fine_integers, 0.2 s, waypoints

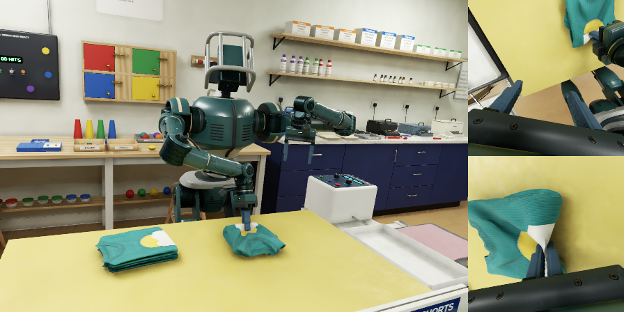R 358 -3 825, 37 0 -93, -93 -1 -37, 6. L 323 202 1073, 1 0 -100, -57 -82 -1, 80. Base. Camera 1393 -509 1368, -90 37 -23, 37 93 8
35832,-288,82549,-20237,20107,-3915,594,32327,20185,107290,-29917,9351,-131,8027,0,0,0

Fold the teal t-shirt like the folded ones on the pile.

35831,-289,82549,-20240,20100,-3913,3784,32997,20141,106790,-30293,8036,-126,8027,3,2,1
